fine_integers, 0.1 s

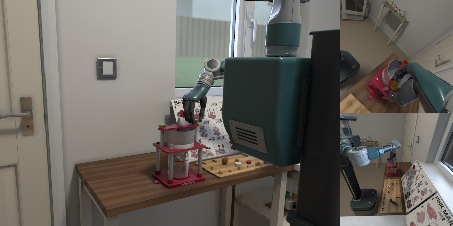R 494 -79 226, 0 0 -100, -21 98 0, 32, tips 14 23 124, 24 70 125, 7 71 125, -10 40 66, -22 39 60. Base. Camera -410 549 445, 86 -49 -18, -49 -87 2
49363,-7903,22553,3384,-31212,72,3206,1438,2328,12426,2368,7001,12528,668,7067,12490,-993,4023,6590,-2168,3905,5985,0,0,0

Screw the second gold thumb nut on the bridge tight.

49439,-7739,22485,10905,-29412,110,3267,1402,2350,12427,2370,7044,12529,669,7052,12484,-997,4023,6580,-2147,3908,5992,0,1,0
